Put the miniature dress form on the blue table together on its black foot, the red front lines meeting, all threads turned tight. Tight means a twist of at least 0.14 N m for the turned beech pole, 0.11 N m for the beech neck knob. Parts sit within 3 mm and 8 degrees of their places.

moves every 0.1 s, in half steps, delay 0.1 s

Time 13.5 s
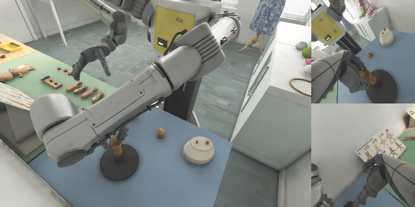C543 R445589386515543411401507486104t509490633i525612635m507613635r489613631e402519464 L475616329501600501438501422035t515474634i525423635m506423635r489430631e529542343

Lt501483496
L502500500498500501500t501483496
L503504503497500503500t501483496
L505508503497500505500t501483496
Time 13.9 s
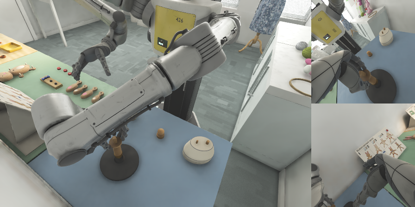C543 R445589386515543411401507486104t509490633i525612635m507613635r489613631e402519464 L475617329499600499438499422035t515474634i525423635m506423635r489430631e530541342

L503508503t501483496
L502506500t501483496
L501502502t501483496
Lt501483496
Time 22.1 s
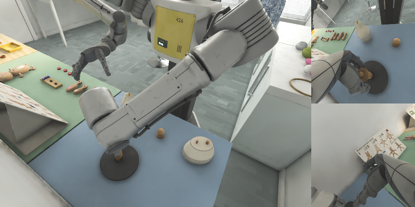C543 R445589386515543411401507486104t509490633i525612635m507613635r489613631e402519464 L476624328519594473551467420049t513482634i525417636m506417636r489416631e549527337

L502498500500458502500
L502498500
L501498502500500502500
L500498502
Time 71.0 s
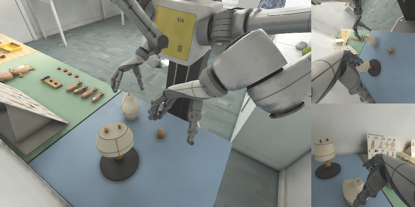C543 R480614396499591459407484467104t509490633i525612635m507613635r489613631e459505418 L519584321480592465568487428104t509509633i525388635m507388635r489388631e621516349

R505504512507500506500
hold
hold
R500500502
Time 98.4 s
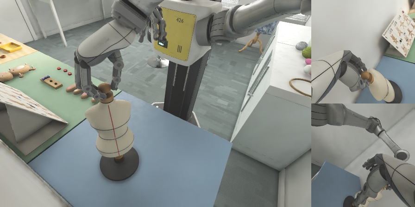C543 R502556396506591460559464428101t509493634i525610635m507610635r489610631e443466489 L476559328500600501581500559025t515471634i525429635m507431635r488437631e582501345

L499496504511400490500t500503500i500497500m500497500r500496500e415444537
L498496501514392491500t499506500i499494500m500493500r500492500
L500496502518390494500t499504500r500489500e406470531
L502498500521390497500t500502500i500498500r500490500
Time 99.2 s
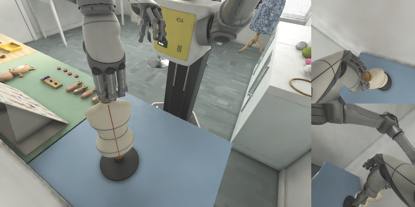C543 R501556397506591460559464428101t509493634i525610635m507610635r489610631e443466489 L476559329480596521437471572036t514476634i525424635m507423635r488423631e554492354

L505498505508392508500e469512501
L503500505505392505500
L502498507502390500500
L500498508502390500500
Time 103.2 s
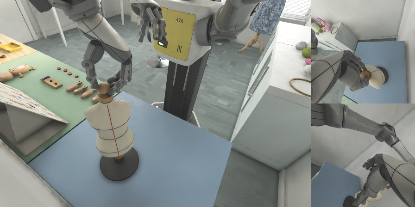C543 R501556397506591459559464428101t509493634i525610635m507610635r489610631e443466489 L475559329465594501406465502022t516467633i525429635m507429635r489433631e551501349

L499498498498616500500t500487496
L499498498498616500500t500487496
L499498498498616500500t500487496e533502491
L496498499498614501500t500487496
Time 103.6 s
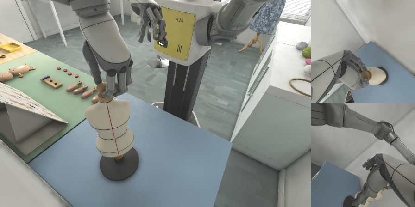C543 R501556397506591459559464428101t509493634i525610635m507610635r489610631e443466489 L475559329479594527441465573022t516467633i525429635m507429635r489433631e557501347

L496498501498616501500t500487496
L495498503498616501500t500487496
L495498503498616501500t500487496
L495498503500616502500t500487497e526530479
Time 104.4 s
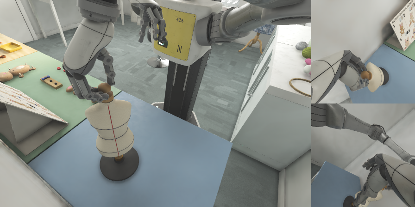C543 R502556396506591460559464428101t509493634i525610635m507610635r489610631e443466489 L476559329524594523569467564022t516467633i525429635m507429635r489433631e567510340

Lt499487496
Lt499487496
Lt499487496
L499498504t499487496
Lt499487496
Lt499487496
Lt499487496
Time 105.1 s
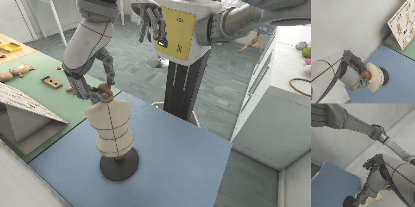C543 R502556396506591460559464428101t509493634i525610635m507610635r489610631e443466489 L475559329524594523569467564022t516467633i525429635m507429635r489433631e567510340

Lt499487496
Lt499487496
L499498504500498500500t499493499i499505499m500502500
L499498504500494500500t500500501i500501500m500501500
L501498502500478502500t500501500i500499500m500499500r500499500
L504500501500454502500
L504500501500430500500t500500499i500499500m500498500r500498500
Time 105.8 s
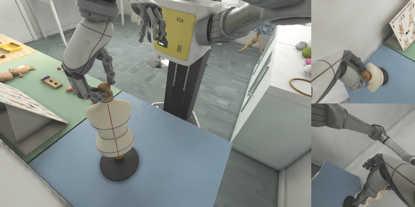C543 R502556396506591460559464428101t509493634i525610635m507610635r489610631e443466489 L475559329521594526561467572025t515470634i526428635m507428635r489433631e567509341

L504498501500408500500i500498500r500498500
L503496503500394498500t500503500i500496500m500496500r500496500e470468524
L505496503500390498500i500497500m500497500
L505496503499390498500
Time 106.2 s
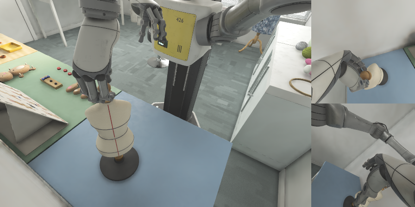C543 R502556396506591460559464428101t509493634i525610635m507610635r489610631e443466489 L475559329499594534500466594030t515471634i526425635m507425635r489430631e562503345

L505496503499390498500t500502500r500495500
L505498505500390498500t500502500r500495500
L505498505500390498500i499500500e455496514
L502496507500390498500
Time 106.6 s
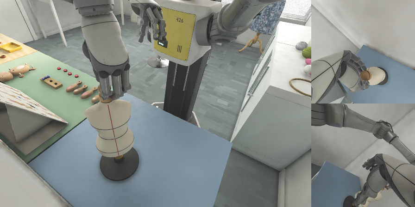C543 R501556396506591460559464428101t509493634i525610635m507610635r489610631e443466489 L475559329474594523431465563033t515473634i525424635m507424635r489424631e555501348

L502496509500390498500t500501501
L502498509500390498500
L501500506502390500500e473512502
L499500506502390500500
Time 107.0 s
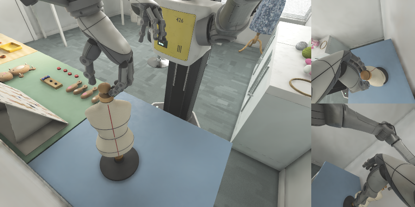C543 R501556397506591459559464428101t509493634i525610635m507610635r489610631e443466489 L475558329466594497406466491035t514475634i525424635m507424635r489423631e549502349

L499498506502390500500
L499498506502390500500
L497498505502390500500
L497498505502390500500e509502496
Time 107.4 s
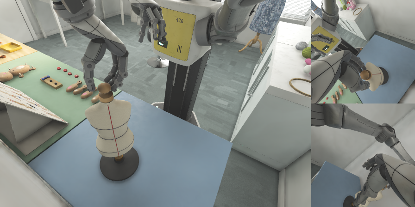C543 R501556397506591459559464428101t509493634i525610635m507610635r489610631e443466489 L475558329479594473443466425035t514475634i525424635m507424635r489423631e548504348

L497498503502390500500
L497498503500390502500
L496498501500390502500
L496496499501390502500e531482501
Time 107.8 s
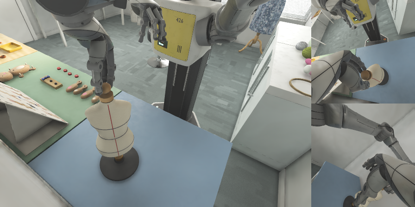C543 R501556397506591459559464428101t509493634i525610635m507610635r489610631e443466489 L475558329510594468526466410034t514475635i525424635m507424635r489423631e553502348

L496498499501390502500
L498498500500416502500
L500498502500460502500
hold
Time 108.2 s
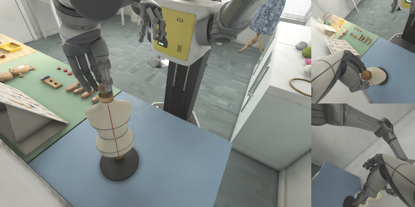C543 R502556397506591460559464428101t509493634i525610635m507610635r489610631e443466489 L475558329526594479571466439034t514475635i525424635m507424635r489423631e558498349

hold
L503500503500502502500t501497500i500502500m500502500r500502500
L503502505500504502500t501494500i500505500m500506500r500505500
L503500505500504502500t501494500i500508500m500509500r500509500
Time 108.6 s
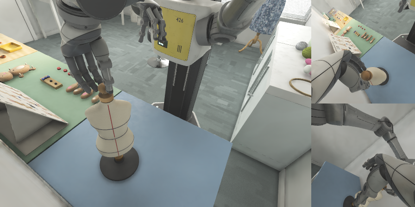C543 R501556396506591460559464428101t509493634i525610635m507610635r489610631e443466489 L475559329525594479572467439032t515473634i525425635m507425635r489424631e559498349

L501500502500504502500t501495500i500505500m500505500r500505500
L501498502500510500500t500499500i500501500m500501500r500505500
L501498502500522500500t501491498i500503499m500501499r500503500
L503500505500558500500t501485496i499507498m500503498
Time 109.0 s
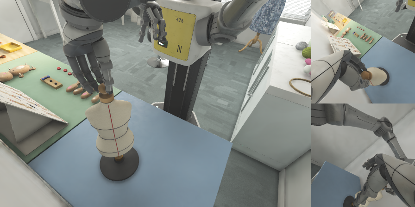C543 R502556397506591459559464428101t509493634i525610635m507610635r489610631e443466489 L476559329523595477568467435025t515470635i525429636m507429636r489432631e559499348

L505498505498594500500t502482494i499510497m500505498e465524493
L505498503498612500500t501484495
L505498505498616500500t501484495i499512497m499507498r500502500
L505498503498616500500t501484496
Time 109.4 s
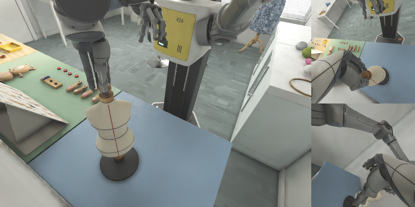C543 R501556396506591460559464428101t509493634i525610635m507610635r489610631e443466489 L475559329502594467511467406022t516467634i525429636m507429636r489434631e553503347

L506498501499616498500t501484496e466508506
L506498501499616498500t501484496
L506498499499616498500t501483495i498510497
L504498499496616499500t501483495
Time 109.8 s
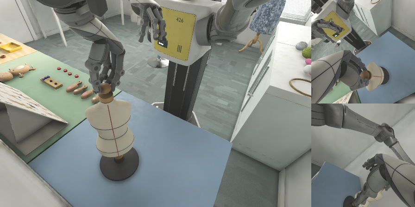C543 R501556397506591459559464428101t509493634i525610635m507610635r489610631e443466489 L475559329475594476436466431022t516468634i525430636m506430636r489436631e549504348

L503498497496616499500t501483495e496490507
L503498497499616498500t501483495
L500498498499618498500t501483495
L499498498496618499500t501483495i499511497m501506498
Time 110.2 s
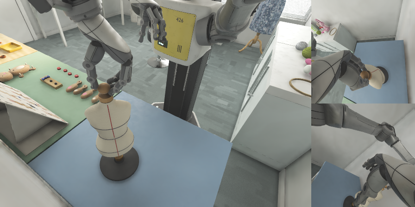C543 R501556397506591459559464428101t509493634i525610635m507610635r489610631e443466489 L475559329466594507407465515022t516468634i524430636m506430636r489436631e551502348

L499498496496616501500t501483495e528494496
L499498498498616501500t500483495
L498496500498616500500t500483495
L496498499496616501500t500483495
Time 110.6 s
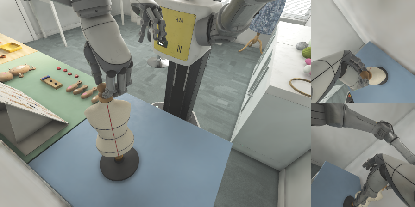C543 R502556397506591459559464428101t509493634i525610635m507610635r489610631e443466489 L475559329483594530452465581022t516468634i525430636m507430636r489436631e558502346

L496498501498616501500t500484495e536512486
L496498501498616501500t500484495
L495496503498616501500t500484495
L495498505499616504500t500484495
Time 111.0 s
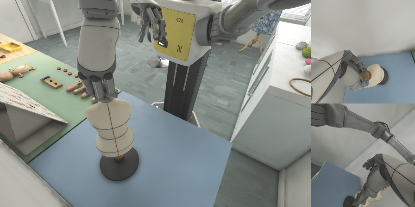C543 R502556397506591459559464428101t509493634i525610635m507610635r489610631e443466489 L475559329508594533522466592022t516468634i525430636m507430636r489436631e565506343

L497498505499606504500t500484495
L499496504500566502500t500484495
L500496502500524502500t500484495
Lt500484495
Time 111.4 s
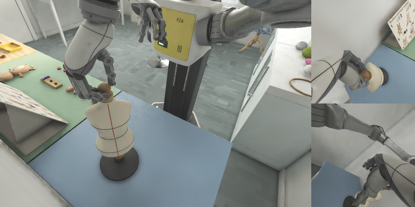C543 R502556396506591460559464428101t509493634i525610635m507610635r489610631e443466489 L476559329525594522571467562022t516468634i525429636m507430636r489436631e567511340

Lt500484495
Lt500484495
Lt500484495
Lt500484495
Lt500484495
Lt500484495
Lt500484495
Lt500484495
Lt500484495
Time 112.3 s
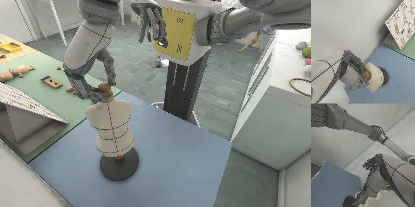C543 R502556396506591460559464428101t509493634i525610635m507610635r489610631e443466489 L476559329524594522571467562022t516468634i525429636m507430636r489436631e568511340

L499496504500498500500t500492498i499506498m500503499
L499496504500494500500t500500501i500501500m500501500
L501496502500478502500t500501500i500499500m500499500r500499500
L504496501500454500500i500499500e495480511
L504496501500430500500t500500499i500499500m500499500r500498500
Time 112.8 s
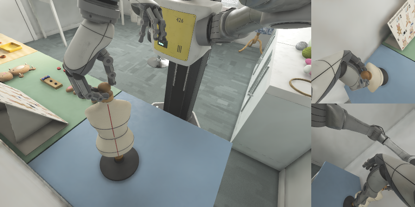C543 R502556396506591460559464428101t509493634i525610635m507610635r489610631e443466489 L475559329521594526563467570025t515470635i525428636m507429636r489435631e568509341

L504496501500408500500i500499500m500499500r500498500
L504498501500394498500t499504500i500495500m500495500r500494500
L503498503500390498500t499505500m500494499r500491500
L505498503500390498500i500497499m500496499r500491500e460476521
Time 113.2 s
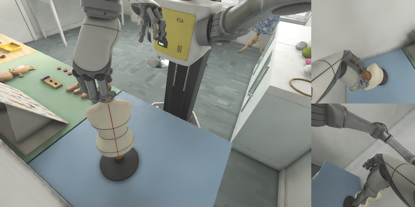C543 R502556397506591460559464428101t509493634i525610635m507610635r489610631e443466489 L475559329499594534503466594031t515471634i525425636m507425636r489431631e563504344

L505498505500390498500i500500499m500500499r500494500
L505498505500390498500
L505498505500392498500
L502498507500392498500
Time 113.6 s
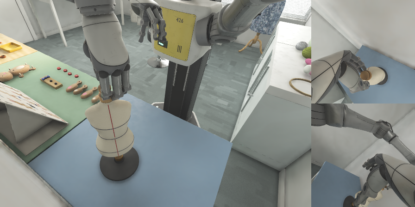C543 R501556397506591459559464428101t509493634i525610635m507610635r489610631e443466489 L475558329474594523433465565035t514475634i525424635m507423635r489423631e556501348

L502498509502390499500e459504509
L502500509502390499500e464508506
L500500508502390499500e471512501
L500500508502390499500e478516497
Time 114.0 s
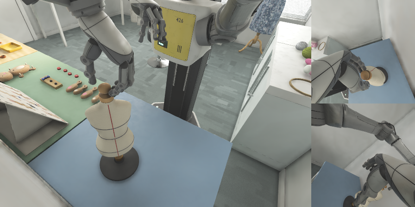C543 R501556397506591459559464428101t509493634i525610635m507610635r489610631e443466489 L475558329465594498406465494035t514475634i525424635m507424635r489423631e549502349

L501500506502390499500e485516494
L499500506502390500500
L497500505502390500500
L497498505501392502500
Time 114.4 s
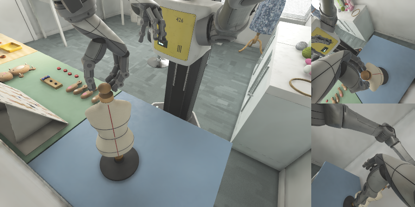C543 R501556397506591459559464428101t509493634i525610635m507610635r489610631e443466489 L475558329482594472449466421035t514475634i525424635m507424635r489423631e549504348

L497498503501392502500e517498496
L497500503501390502500
L495498503501390502500
L496498501501390502500
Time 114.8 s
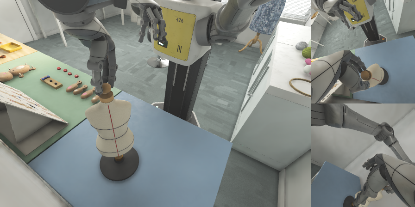C543 R501556397506591459559464428101t509493634i525610635m507610635r489610631e443466489 L475558329505594466514466407035t514475634i525424635m507424635r489423631e554502347

L496498499501390502500e532480506
L498498500501416502500
L500498502501460504500
hold
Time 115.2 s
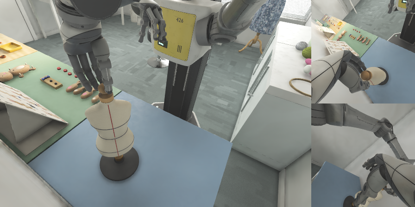C543 R502556397506591459559464428101t509493634i525610635m507610635r489610631e443466489 L475558329525594478569467436035t514475634i525424635m507424635r489423631e559498349

L500500500500500502500
hold
Lt501497500i500502500m500503500r500504500
L501502504500502498500t501493500i500506500m500507500r500507500
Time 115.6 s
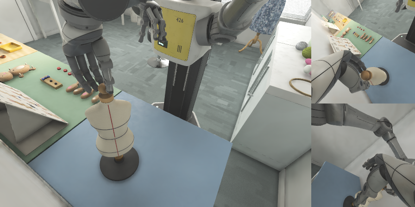C543 R501556396506591460559464428101t509493634i525610635m507610635r489610631e443466489 L475559329524595478571468437035t514475634i525424635m507424635r489423631e559498349

L501504504500504498500t502490500i500509500m500510500r500510500
L500502502500504500500t500499500i500502500m499500500r500504500
L500498502500506500500t500496498i499500499m499499499
L501498502500512500500t501489496i499503498m500501498r500499500
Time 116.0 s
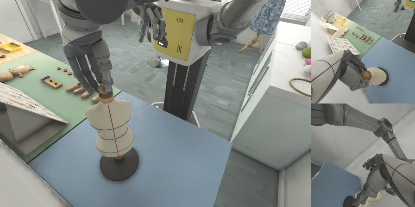C543 R501556397506591459559464428101t509493634i525610635m507610635r489610631e443466489 L475559329524594478569467435026t515470634i525429635m506429636r489432631e558499348

L503498503498538500500t501484496i499507498m500504499
L505498505498578500500t500492498i500505499m500503499
L505498505500606500500t500492498i499507499r500501500e460524494
L505498505500616500500t500491498m500504499
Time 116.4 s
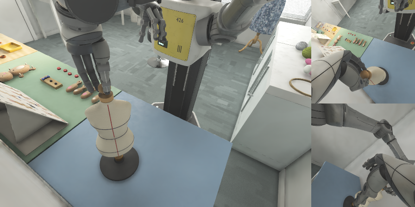C543 R502556396506591459559464428101t509493634i525610635m507610635r489610631e443466489 L476559329513594469537467413023t516467633i525428635m506428635r489431631e554502347

L505498503500616498500t500489497i499508498
L506498501500616498500t500488497i499508498m500505499
L506498501499616498500t500486496i499510497m500506498r500501500e469504509
L506498501499616498500t500486496
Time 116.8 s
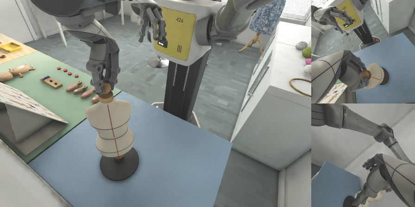C543 R501556397506591460559464428101t509493634i525610635m507610635r489610631e443466489 L475559329484594471458467416022t516467633i524428635m506429635r489432631e549504348

L504498499499616498500t500486496r500501500
L505498497498616500500t500486496
L505498497498616500500t500486496e505490503
L503498497499616498500t500486496
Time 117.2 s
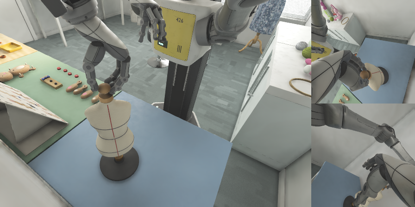C543 R501556397506591459559464428101t509493634i525610635m507610635r489610631e443466489 L475559329466594493409466478022t516467633i524429635m506429635r489433631e549503348

L500498498499614498500t500486496
L499498498498614500500t500486496e523494497
L499498498500616500500t500486496
L499498498500616500500t500486496i500509498
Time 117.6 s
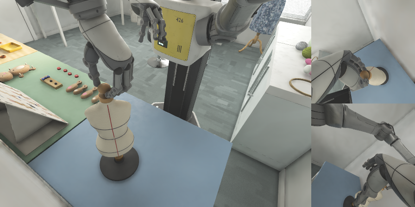C543 R501556397506591459559464428101t509493634i525610635m507610635r489610631e443466489 L475560329473594520424466556022t516467633i524429635m506429635r489433631e555502347

L496498499498616501500t499486496
L496498501498616501500t499486496e536510486
L496498501500614502500t499486496
L495498503500614502500t499486496
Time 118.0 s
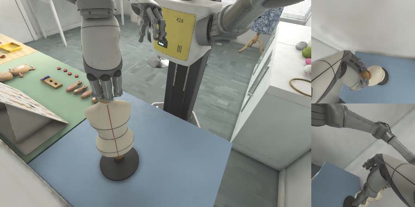C543 R502556397506591459559464428101t509493634i525610635m507610635r489610631e443466489 L475560329498594534494466594022t516467633i525429635m506429635r489433631e563504344

L495498503500616502500t499486496
L497498505500616502500t499486496
L497498503501590502500t499486496e510530484
L499498504501544502500t499486496
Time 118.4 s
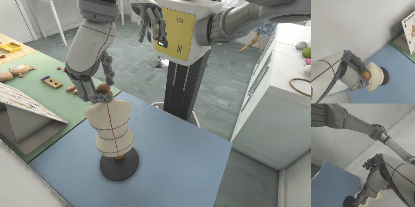C543 R502556396506591459559464428101t509493634i525610635m507610635r489610631e443466489 L476560329524594523566466567022t516467633i525429635m506429635r489433631e567511340

Lt499486496
Lt499486496
Lt499486496
Lt499486496
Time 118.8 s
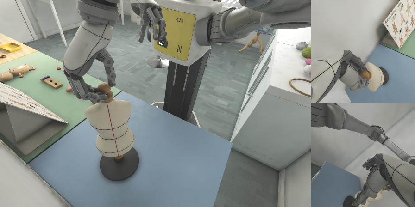C543 R502556396506591460559464428101t509493634i525610635m507610635r489610631e443466489 L476560329526594521573466559022t516467633i525429635m506429635r489433631e567511340

Lt499486496
Lt499486496
Lt499486496
Lt499486496
Lt499486496
Lt499487496
Lt499490497i499507498m500504498
L500498502500496500500t500497499i500502499m500501499
L500498502500488500500t500501500i500499500m500499500
L501498502498466500500r500499500
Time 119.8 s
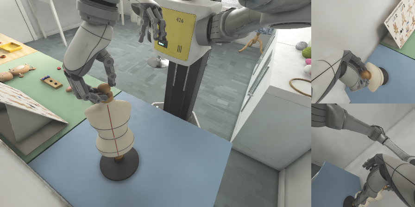C543 R502556396506591460559464428101t509493634i525610635m507610635r489610631e443466489 L475560329524594523569466564025t515469634i526428635m506428635r489433631e567511340

L504498501498442500500i500499500m500499500r500498500
L504498501500416500500t500500499i500499500m500499500
L504498501500398500500t500502500i500497500m500497500r500496500
L506498501500388500500t499503500i500496500e468470521
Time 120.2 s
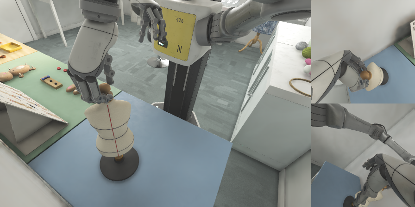C543 R502556397506591460559464428101t509493634i525610635m507610635r489610631e443466489 L476560329508594533525466591027t515470633i526426635m506427635r489431631e565506343

L506496501499386498500i500498500
L505496505499386498500r500498500
L505498505500388498500t500502500m500499500r500496500
L505498505500388498500i499500500r500495500e454494513
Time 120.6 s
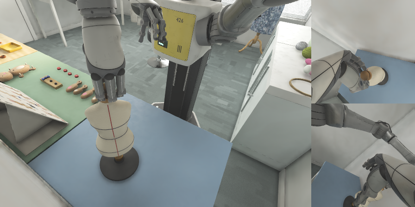C543 R501556397506591459559464428101t509493634i525610635m507610635r489610631e443466489 L475559329481594528448466578032t515472633i526424635m506425635r489427631e558502346

L505498505500388498500
L502498509500386498500t500501500
L502500509500386498500
L502500509500388498500e468510505
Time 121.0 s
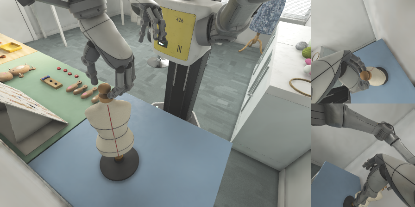C543 R501556397506591459559464428101t509493634i525610635m507610635r489610631e443466489 L475559329466594504407466512034t515474633i525424635m506424635r489423631e551502348

L500498508502388499500e474510504
L498498508502388500500
L499498506500388500500
L499500506500388500500
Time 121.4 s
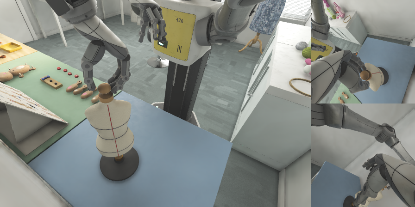C543 R501556397506591459559464428101t509493634i525610635m507610635r489610631e443466489 L475559329475594478429466439034t515474633i525424635m506424635r489423631e548504348

L497500505502388500500
L497498503501388502500e514500495
L497498503501386502500
L497498503501388502500
